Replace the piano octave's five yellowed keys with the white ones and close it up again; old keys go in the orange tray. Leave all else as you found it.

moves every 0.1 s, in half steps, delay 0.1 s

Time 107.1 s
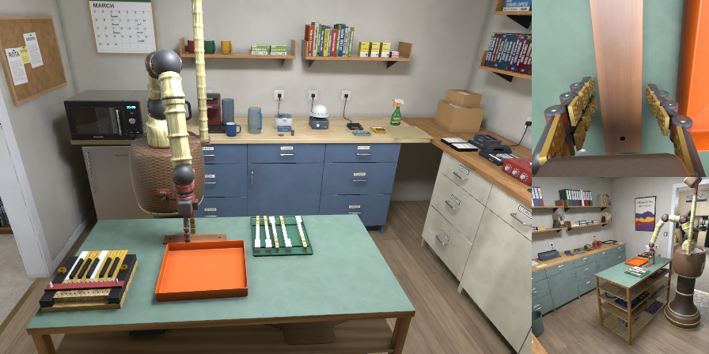C525 R423710544500600500510500400065e405547584

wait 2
R496478499
R489458493498502499468
R474440472
R457438453500500500500
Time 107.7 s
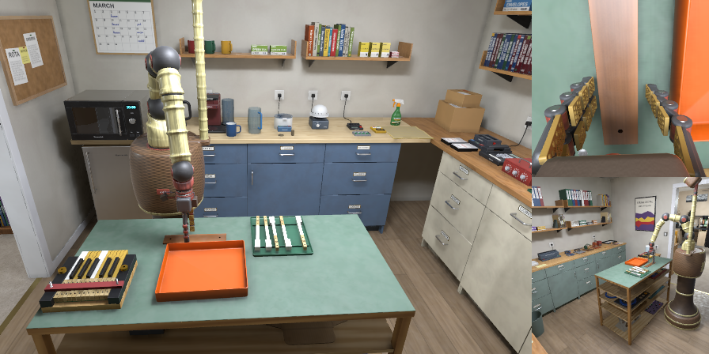C525 R421704541500600499509499400065e402542587

R437442425
R420454406
R411466393
R407472390
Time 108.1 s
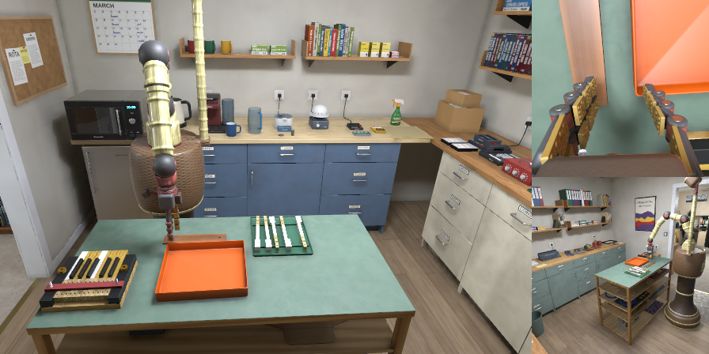C525 R406694523501600500510500400050e391540582

R405476390
R405476390498498501500
R405478392
R405480390
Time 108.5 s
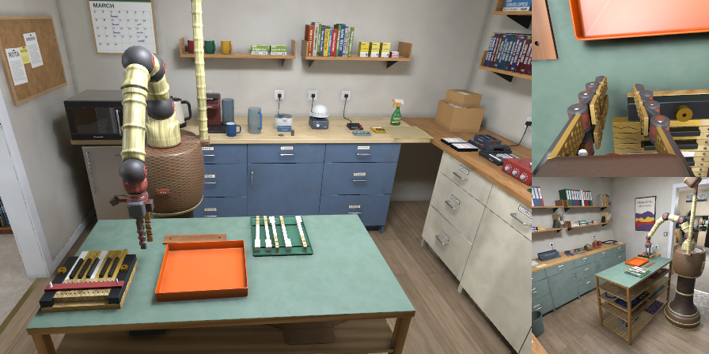C525 R387690500500600500510500401033e380545573

R405482390
R405482390
R405484390
R407488392
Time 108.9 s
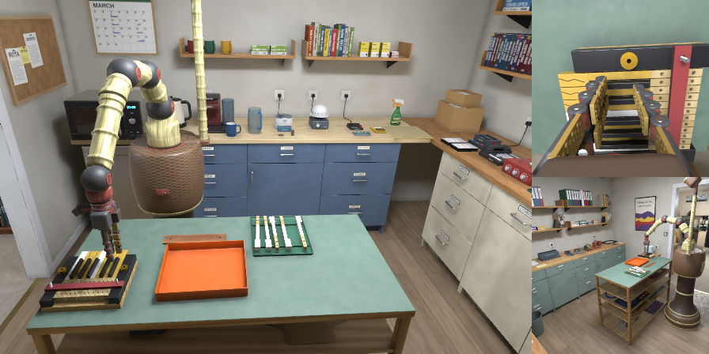C525 R368687477500600501510501401033e370556563

R416498403498498499500
R431506417
R453514444
R473514468
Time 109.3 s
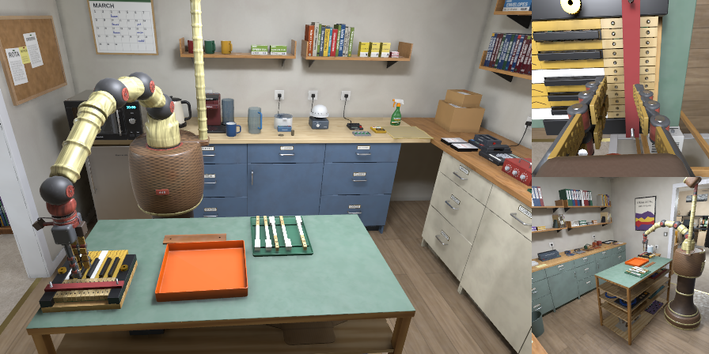C525 R353688460501600501511501401033e362572554

R490508489
R500500500
hold
hold
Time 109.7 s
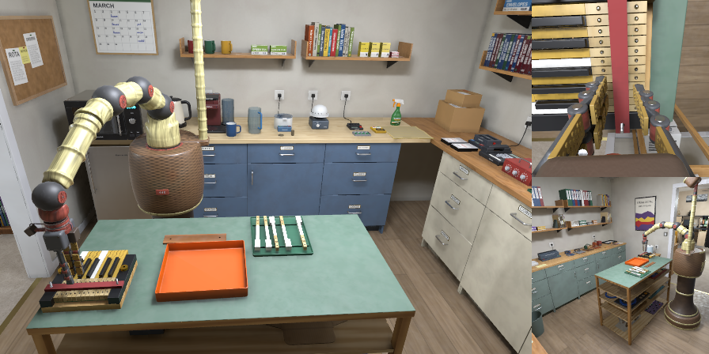C525 R351689458501600500511500401033e361574553

hold
hold
R504498501
hold
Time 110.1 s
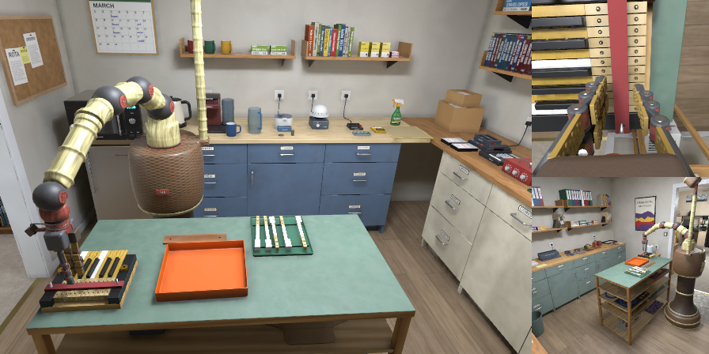C525 R352690458500600500511500401033e361575553

hold
hold
R501506504
R501518504499500502500
R500528506
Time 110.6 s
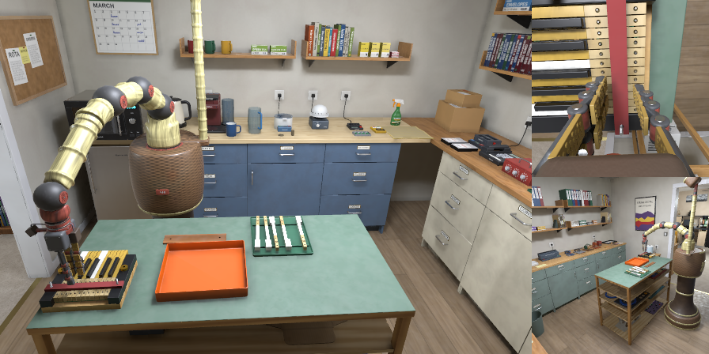C525 R352691458500600500511500401033e362576553

R501528504
R501522504500502500500
R499514504500502500484
R499504502
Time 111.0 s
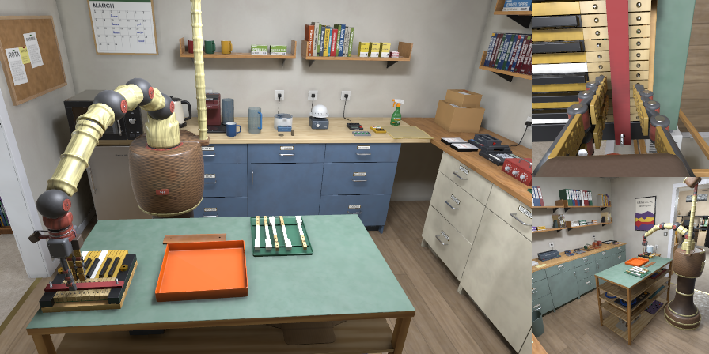C525 R352697458500600500511500401033e362579552

hold
R501498502
hold
hold
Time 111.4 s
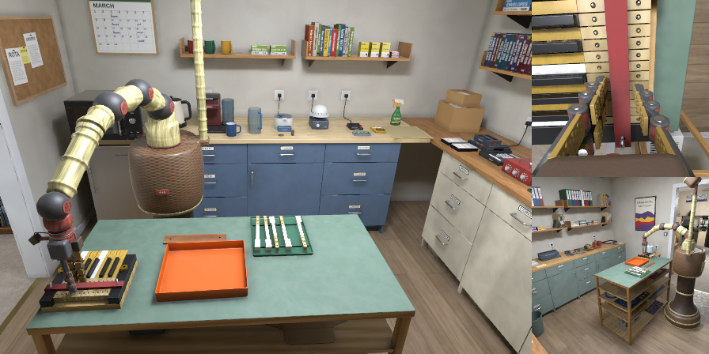C525 R352698458500600500510500401028e362580552

hold
R501496504
hold
R501496504500498500490
